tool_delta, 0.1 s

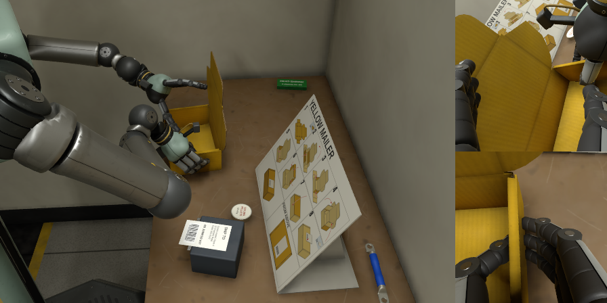R -99 900 972, 59 80 9, 18 -3 -98, 3, tips 0 -25 143, 23 -4 145, 0 -4 145, -23 -4 145. L -133 772 1083, 80 23 -56, -49 78 -39, 126, tips 0 76 145, 23 -74 147, 0 -74 147, -23 -74 147. Base. Camera 942, -1 66 75, 100 2 0

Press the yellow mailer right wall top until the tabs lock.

R496502504499500499497t500529486i500484490m500485491r500486491 L508494510494519519500t500500500i500501500m500501500r500500500 B500500500
